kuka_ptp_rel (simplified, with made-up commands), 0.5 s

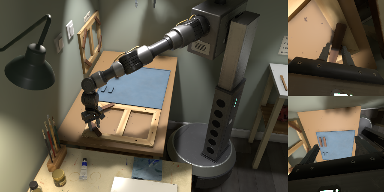R joints 132 -17 -133 60 -60 62 -140, 571 31 452, 0 0 -100, -79 -61 0, 110. L joints 60 72 -102 38 -56 24 48, 320 794 34, 0 0 -100, 28 96 0, 36. Torso joints 814. Base. Camera -616 1512 1163, 49 -61 -62, -78 -63 1

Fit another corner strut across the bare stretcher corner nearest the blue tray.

R: PTP_REL {A1 -0.13, A2 -0.19, A3 -0.35, A4 -0.40, A5 0.11, A6 0.30, A7 -0.14}
L: PTP_REL {A1 9.03, A2 5.73, A3 5.31, A4 20.73, A5 -9.01, A6 -14.41, A7 3.75}
